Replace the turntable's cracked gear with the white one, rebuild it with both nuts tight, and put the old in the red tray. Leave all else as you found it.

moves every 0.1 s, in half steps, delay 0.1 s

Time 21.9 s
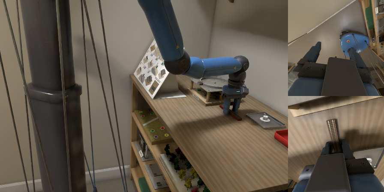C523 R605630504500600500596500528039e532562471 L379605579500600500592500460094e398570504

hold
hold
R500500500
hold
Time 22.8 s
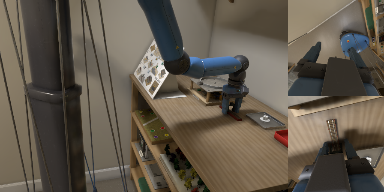C523 R605628504500600500596500528054e532562471 L379605579500600500592500460094e398570504

R498436499
R499426502
R492422512
R482426529
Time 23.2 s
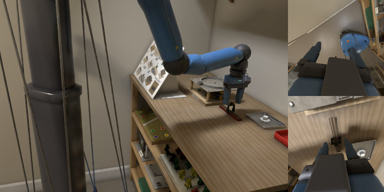C523 R604615504501600500596499528054e532562471 L379605579500600500592500460094e398570504

R467442552
R455458574499500502488
R448474585
R444488588
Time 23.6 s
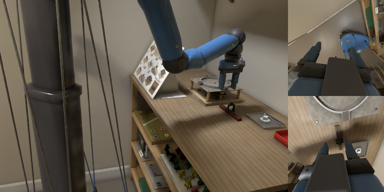C523 R598602515500600500596500528054e531562475 L379605578500600500592500460094e398570504

R444496588
R444500588
R448504581
R456508569
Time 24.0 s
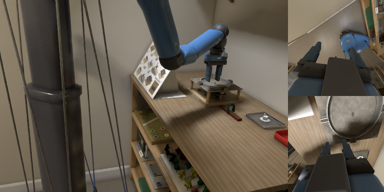C523 R585600535500600499596500528042e528561483 L379605579500600500592500460094e398570504

R468514553
R476522537
R485522519
R496516507
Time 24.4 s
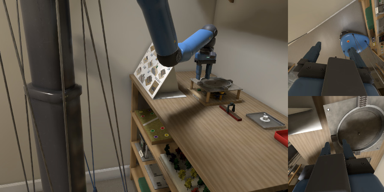C523 R577604547500600499596500528042e526560488 L379605579500600500592500460094e398570504

R500508500
hold
hold
hold
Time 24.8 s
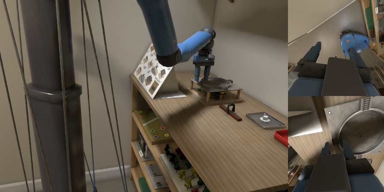C523 R577606548500600500596500528042e526560488 L379605578500600500592500460094e398570504

R500512500
R500522500
R500522500
R500516500
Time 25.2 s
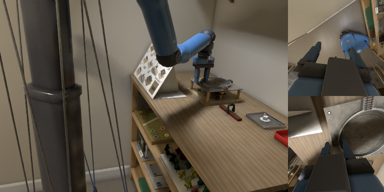C523 R577609548500600500596500528042e526560488 L379605579500600500592500460094e398570504

R501510498
hold
hold
R498498499500498500460
R498500499500498500460
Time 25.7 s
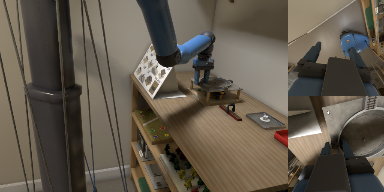C523 R577611548500600500596500528042e525560488 L379605579500600500592500460094e398570504

R500500500501500498460
R500500500500500500468
R500500500500500500500
R500500500
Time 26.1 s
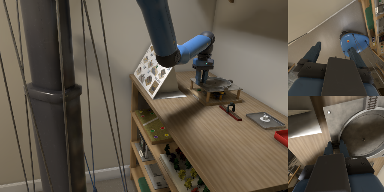C523 R577611548500600500596500529025e525560487 L379605579500600500592500460094e398570504

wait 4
R500494500
R500486500
R502474501
R500468496
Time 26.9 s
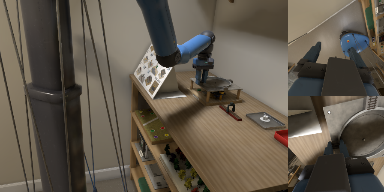C523 R577610548500600500596500529025e525560488 L379605579500600500592500460094e398570504

R495474471
R490486441
R482494417
R471498403
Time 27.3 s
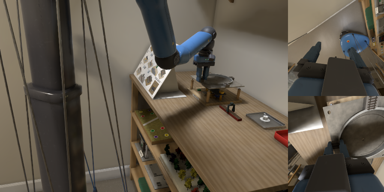C523 R576605542500600500596500529025e523562483 L379605579500600500592500460094e398570504

R459500400
R448500407
R433498419
R421498431
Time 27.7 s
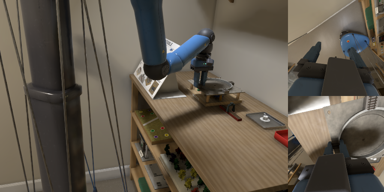C523 R567605521500600500596500529025e511568468 L380605578500600500592500460094e398570504

R410500445
R404500458
R404502472
R411508483
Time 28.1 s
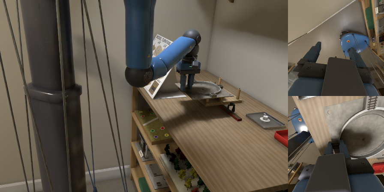C523 R548605508500600500596500529025e495570453 L379605579500600500592500460094e398570504

R426528493
R444552498
R465572499
R483578501
